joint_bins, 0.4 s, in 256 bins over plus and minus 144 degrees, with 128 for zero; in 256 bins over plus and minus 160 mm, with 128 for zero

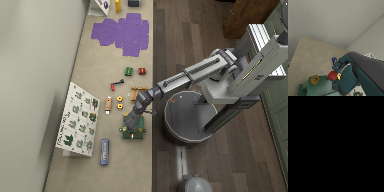R joints -31 98 178 14 -63 -22, 668 430 216, -1 1 -100, 64 77 0, 26, tips 7 28 120, 25 69 123, 6 68 121, -8 28 68, -17 30 58. Torso joints 704. Base. Camera 688 820 1370, -7 -47 -88, -100 3 6

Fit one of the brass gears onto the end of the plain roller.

128 129 129 128 127 128 100 133 127 129 127 128 128 129 131 129 127 130 133 128 130 135 128 128 128 128
